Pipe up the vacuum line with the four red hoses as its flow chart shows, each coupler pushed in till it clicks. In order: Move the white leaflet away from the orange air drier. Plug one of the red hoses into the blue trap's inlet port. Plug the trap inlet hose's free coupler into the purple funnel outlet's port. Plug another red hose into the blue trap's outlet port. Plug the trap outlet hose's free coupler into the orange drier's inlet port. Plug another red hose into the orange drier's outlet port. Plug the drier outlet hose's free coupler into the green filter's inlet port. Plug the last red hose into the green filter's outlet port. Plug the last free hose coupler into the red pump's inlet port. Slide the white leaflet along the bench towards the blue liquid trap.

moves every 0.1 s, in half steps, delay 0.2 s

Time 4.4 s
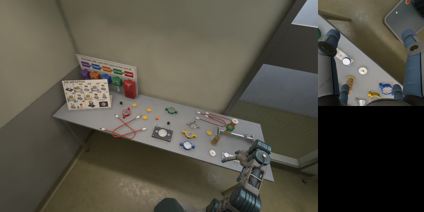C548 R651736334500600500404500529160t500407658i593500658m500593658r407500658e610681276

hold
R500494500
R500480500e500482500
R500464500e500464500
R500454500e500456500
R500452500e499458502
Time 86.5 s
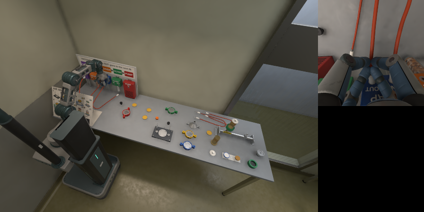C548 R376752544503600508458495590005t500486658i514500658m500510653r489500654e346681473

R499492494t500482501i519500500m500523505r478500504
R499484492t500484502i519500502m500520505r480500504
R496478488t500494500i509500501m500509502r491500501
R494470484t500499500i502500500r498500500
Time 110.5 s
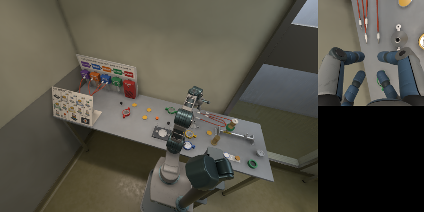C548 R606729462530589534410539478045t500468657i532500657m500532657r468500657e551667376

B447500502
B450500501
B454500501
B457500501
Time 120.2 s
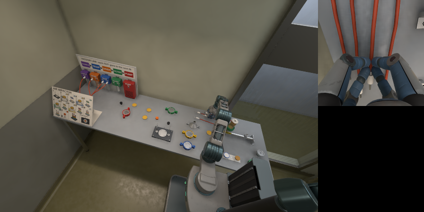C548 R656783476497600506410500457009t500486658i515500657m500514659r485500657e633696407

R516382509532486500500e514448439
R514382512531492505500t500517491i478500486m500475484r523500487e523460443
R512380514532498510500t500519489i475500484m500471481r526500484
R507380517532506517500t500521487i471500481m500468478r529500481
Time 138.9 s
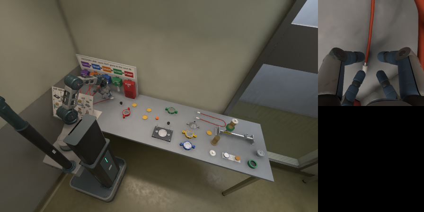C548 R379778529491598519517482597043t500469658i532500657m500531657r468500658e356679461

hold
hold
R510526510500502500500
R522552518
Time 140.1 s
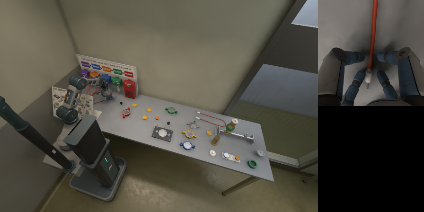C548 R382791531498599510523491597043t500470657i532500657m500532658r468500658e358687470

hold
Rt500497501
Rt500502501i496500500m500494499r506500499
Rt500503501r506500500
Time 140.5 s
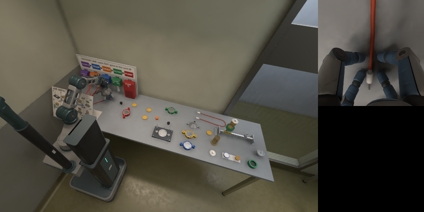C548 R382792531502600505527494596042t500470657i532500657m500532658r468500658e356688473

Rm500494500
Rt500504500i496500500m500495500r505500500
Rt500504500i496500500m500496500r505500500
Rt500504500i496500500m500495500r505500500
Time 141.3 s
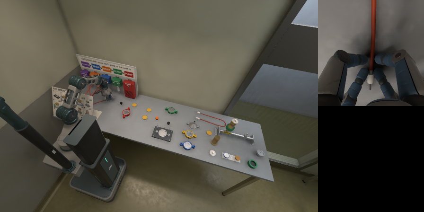C548 R382792531502600505527495596024t500478657i524500657m500521657r479500658e356688473

Rt500504500i496500500m500495500r505500500
Rt500504500i496500500m500500499r500500499
Rt500504500i496500500m500501499r500500499
Rt500504500i495500500
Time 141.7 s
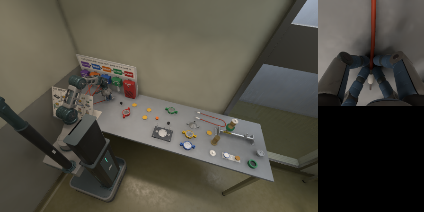C548 R382792531502600505527494596016t500482657i520500657m500517658r483500658e356688472

Rt500504501i495500500
Rt500504500i495500500
Rt500505500i494500499
Rt500501499i492500499
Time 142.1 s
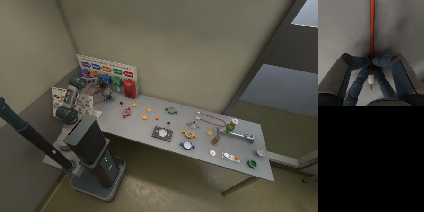C548 R382792531502600505527494596014t500486658i517500658m500519657r482500657e356688472

Rt500507497i489500495m500492497r508500497
Rt500516491i475500486m500479489r521500489
Rt500523485i466500476m500469480r530500480
Rt500519489i471500482m500477486r522500487
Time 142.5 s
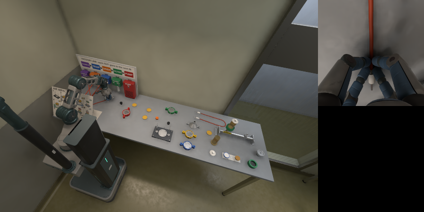C548 R382792531502600506526494596011t500486658i516500659m500517657r485500656e356688472

Rt500519489r519500488
R501502498t500520488i470500481m500479487r520500487
R500494500t500521488i469500480m500478486r521500486
R500484500t500521487i468500478m500477485r522500485
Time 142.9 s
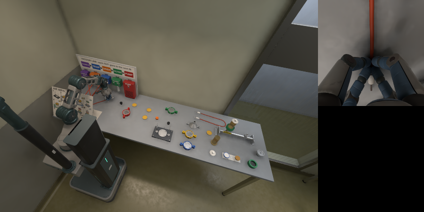C548 R382792532502600506526494596006t500487658i516500659m500512655r490500654e356688472

R501472498499498502500t500522486m500477484r523500484
R511462491505486503500t500517490i474500484m500484490r516500490
R523458484510472507500t500513493i480500489m500490494r510500494
R532446476510460507500t500516492i477500486m500486492r514500492
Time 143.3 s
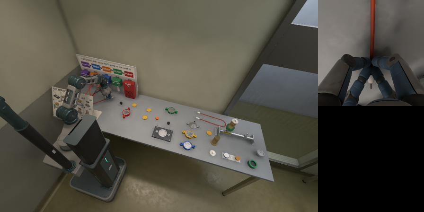C548 R382787531501600506525494597006t500487658i515500659m500512654r490500654e356687471

R533434474507454505500t500518490i473500483m500483489r517500489
R524428473501450498500t500520488i470500480m500479487r520500487
R518424474500450493500t500522486i467500477m500476484r523500484
R510422475498452489500t500525484i464500474m500473481r526500481e491470464
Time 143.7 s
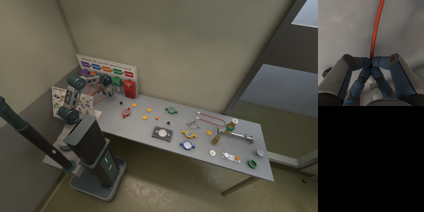C548 R388775527495599511495489599006t500487658i516500659m500512655r490500654e360681463

R504426476499454487500t500526483i462500472m500472479r527500479
R500436483498462489500
R495448489500470490500
R496470495499482494500r527500480
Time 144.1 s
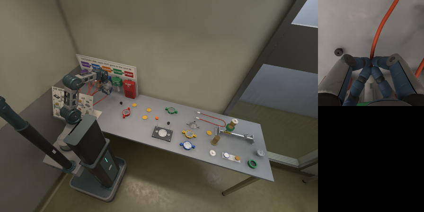C548 R391759521500599510460491591005t500487658i515500659m500511654r490500654e358674455

hold
hold
hold
hold
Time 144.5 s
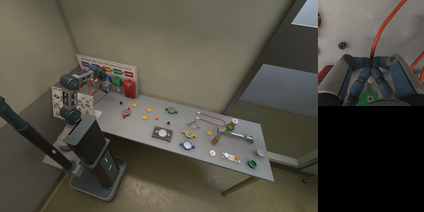C548 R390753520502599510450493586005t500487658i515500659m500511654r490500654e355672452

hold
hold
hold
R506496519
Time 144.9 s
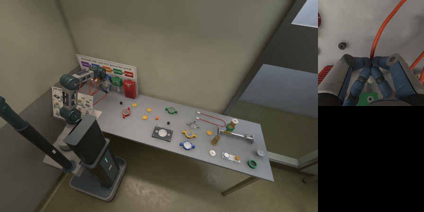C548 R390753520502600510450493586005t500487658i515500659m500511654r490500654e355672452

R514494539501498498500
R517496549
R513496544500498500500t500524485i465500475m500475482r524500482
R511498532t500518490i473500483m500483489r517500489
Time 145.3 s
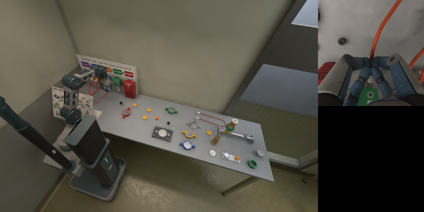C548 R392753526503599510450493586005t500487658i515500659m500511654r490500654e357674455

R507500525t500513493i480500489m500490494r510500494
R506498519
R506498516
R505500511
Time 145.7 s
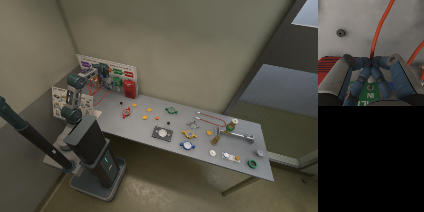C548 R394752533502600510449493586005t500487658i516500659m500511654r490500654e361678462

hold
Rt500516491i477500486m500486492r513500492
Rt500518490i473500484m500483490r517500490
Rt500520488i470500480m500480487r520500487
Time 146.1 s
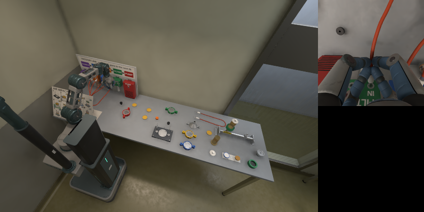C548 R394752534502600509449493586005t500487658i516500659m500511654r490500654e362679463

Rt500522486i467500477m500477484r523500484
Rt500526483i462500472m500472479r527500479
R502498514
R508498527m500472480r527500480
R511500537
R511500537
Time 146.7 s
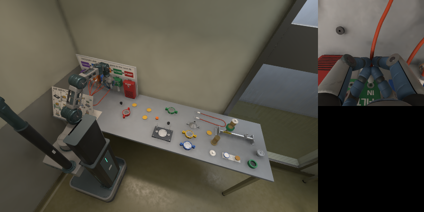C548 R395752536502600510449493586005t500487658i515500659m500511654r490500654e362680464

R512498542
R511502537
R510500534
hold
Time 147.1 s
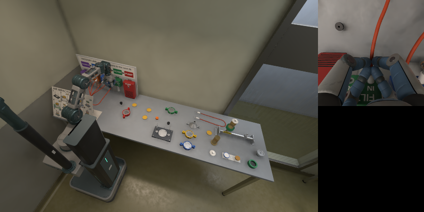C548 R396752539502600507449495586005t500487658i515500659m500511654r490500654e365684469

R508500527
R504500515
R501500506
R497500493
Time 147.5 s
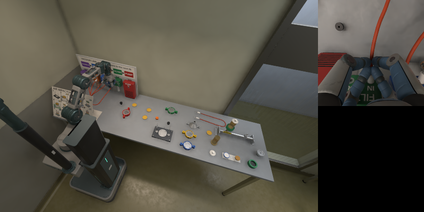C548 R396752539501600507449495586005t500487658i515500659m500511654r490500654e366685470

R497500490
hold
hold
R500500497
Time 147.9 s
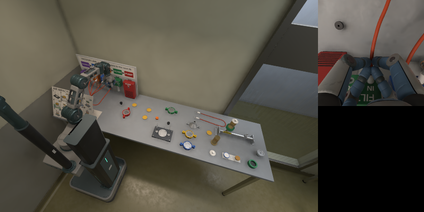C548 R395752539503599510449493586005t500487658i515500659m500511654r490500654e364682466

R500500500500500500500t500518488i471500480m500480486r520500486
R501498498t500500496i492500492m500499497r500500497
R499494494t500485499i512500498m500517502r482500502
R497486490t500481501i516500500m500521504r478500504
R498476486t500481502i519500501m500521504r477500505
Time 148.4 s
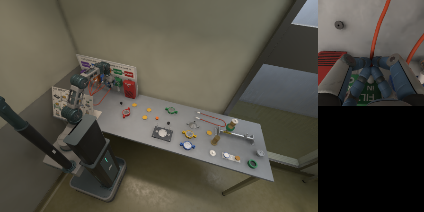C548 R396752539503599511449492586006t500487657i516500658m500511654r490500654e364682467

R494468484t500492501i511500501m500510502r489500502
R496458478i503500500
R506446460498494499500t500501500r501500500
R522438445495484497500t500501500r501500500
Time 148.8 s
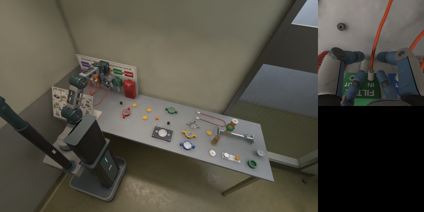C548 R395748536503599511449492586046t500467658i532500657m500532657r468500658e363680464

R538446439493466493500
R547462443492448487500e499486477
R549484454490440483500e505490486
R548500463491436481500
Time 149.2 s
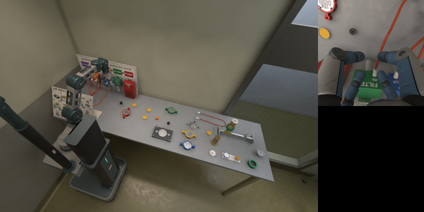C548 R399736526505600509438496578045t500468658i532500657m500532657r468500657e362675457

R547508467492436480500
R546510469495436479500
R546508469498436479500
R549508469499434480500
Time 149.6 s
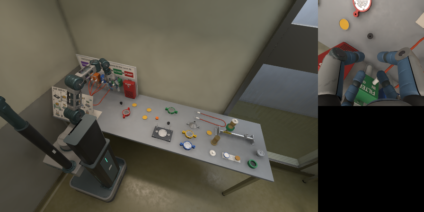C548 R409734518512599508412507547045t500468658i531500657m500532657r468500657e363673452

R546506469504434481500
R545506471507438483500
R538504473508448486500
R529504479505458489500
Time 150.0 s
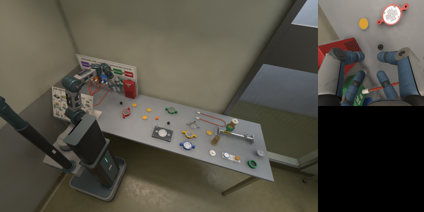C548 R421736511522596517403524495045t500468658i531500657m500532657r469500657e364669442

R515502489503476495500
hold
R500500500500500500500
R500500500
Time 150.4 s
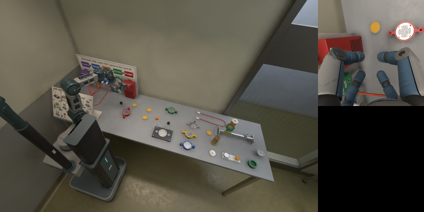C548 R428737507523593528411532467045t500468658i531500657m500532657r469500657e365668435

hold
hold
B497500500
B493500500
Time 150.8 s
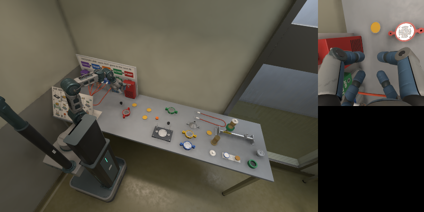C548 R428736507523593528411532467045t500468658i531500657m500532657r469500657e366668435

B488500500
B482500500
B477500501
B473500501
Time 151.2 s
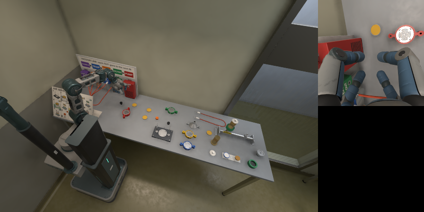C548 R431736506523593528411532467045t500468658i531500657m500532657r469500657e368668434

B468500502
B463500502
B459500502
B455500502
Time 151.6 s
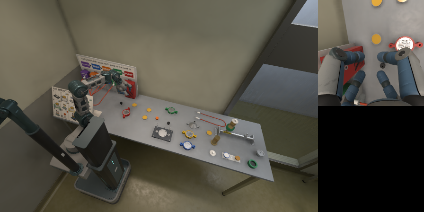C548 R443736503523593528411532467045t500468658i531500657m500532657r469500657e380668431

B451500502
B447500502
B443500502
B440500503
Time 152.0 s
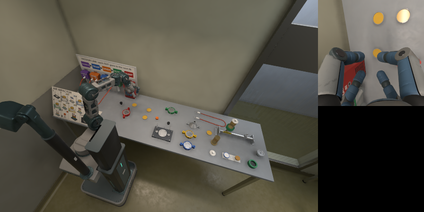C548 R463736497523593528411532466045t500468658i531500657m500532657r469500657e399668425

B438500503
B436500503
B433500503
B431500503
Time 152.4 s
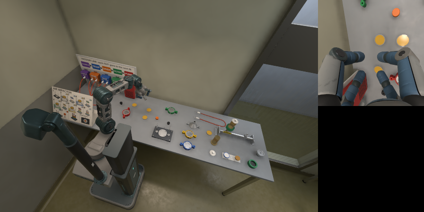C548 R488736490523593528412532466045t500468658i531500657m500532657r469500657e424668418

B430500503
B429500503
B428499503
B427499503
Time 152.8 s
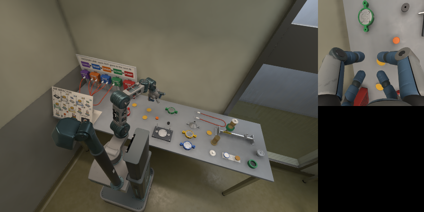C548 R517736483522593529412532465045t500468658i531500657m500532657r469500657e453668410

B427500502
B428500501
B429500502
B430500503
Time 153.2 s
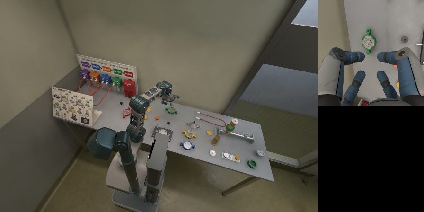C548 R547737475522593529412532464045t500468658i531500657m500532657r469500657e484668401

B432500503
B433500503
B435500503
B438499503
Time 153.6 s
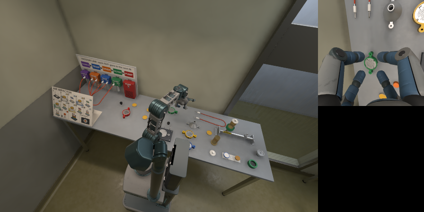C548 R577737468522593529412532464045t500468658i531500657m500532657r469500657e514668394

B441499503
B444500501
B447500500
B450500501
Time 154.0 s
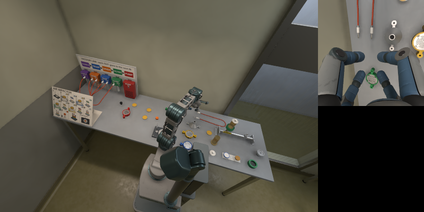C548 R602736462521593529413532462045t500468658i531500657m500532657r469500657e541668387

B454500502
B459500502
B464500502
B468500501
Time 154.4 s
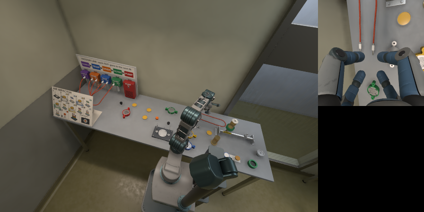C548 R623737457521593529413532462045t500468658i531500657m500532657r469500657e562668382

B472500501
B477500501
B482500501
B487500500
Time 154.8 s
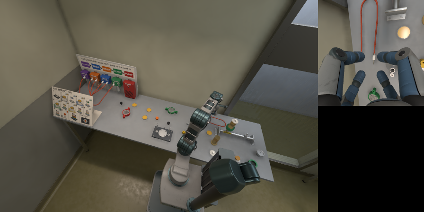C548 R636737454521593529413532462045t500468658i531500657m500532657r469500657e577668378

B493500500
hold
hold
hold
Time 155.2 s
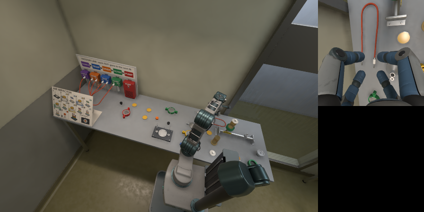C548 R640737453521593530413532462045t500468658i531500657m500532657r469500657e582668377

hold
R500534514493500507500
R497570532486502512500
R497598547480502518500
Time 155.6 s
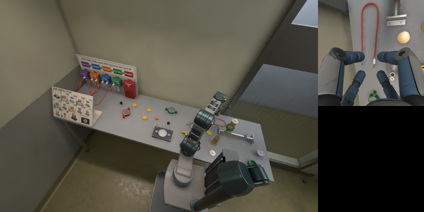C548 R640737453521593529413531462045t500468658i531500657m500532657r469500657e582668377

R496610551478502521500
R496616551478502521500
R497612549481500521500
R497594539484500516500
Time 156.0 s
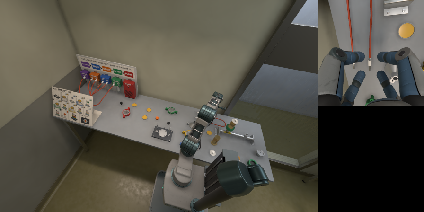C548 R639759462507599513409512460045t500468658i531500657m500532657r469500657e593675393

R499570529489500512500
R498536516494500508500
hold
R500500500
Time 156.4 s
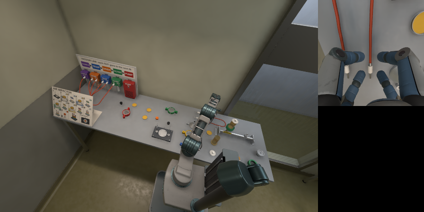C548 R638776470497600502409498459045t500468658i531500657m500532657r469500657e604690409

hold
R499504502
R490522503501500498500
R481544506
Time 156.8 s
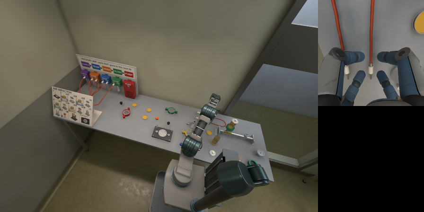C548 R637778470496600501409496459045t500468658i531500657m500532657r469500657e605692410

R480550508
R487544505
R493534503
R497526500
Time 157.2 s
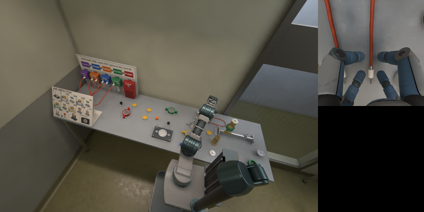C548 R634787472496600501409497459045t500468658i531500657m500532657r469500657e603693413

R500520500
R500514500
R500508500
hold
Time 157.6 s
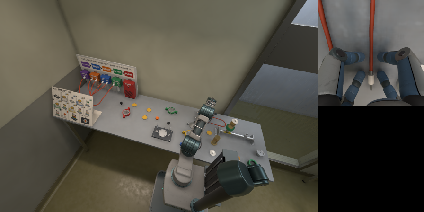C548 R634792472496600502409497459044t500469657i531500657m500532657r469500657e604696414

hold
Rt500504501i497500501m500495500r505500500
hold
R498508499t500504500i496500500m500495500r505500500
Rt500506500i495500500m500495500r505500500
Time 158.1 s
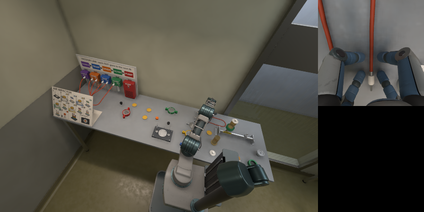C548 R634792472497600502409498459043t500470657i531500657m500531658r469500657e603696414

Rt500506500i495500500m500495500r505500500
Rm500495500r505500500
Rt500505500i496500500m500495500r505500500
Rt500505500i496500500m500495500r505500500
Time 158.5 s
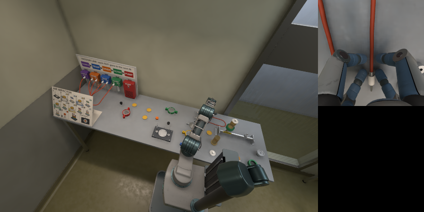C548 R634792472497600502409498459030t500476657i526500657m500525658r475500657e603696414

Rt500505500i496500500m500495500r505500500
Rt500505500i496500500m500495500r505500500
Rt500504500i496500500m500495500r505500500
Rt500504500i496500501m500494500r505500500
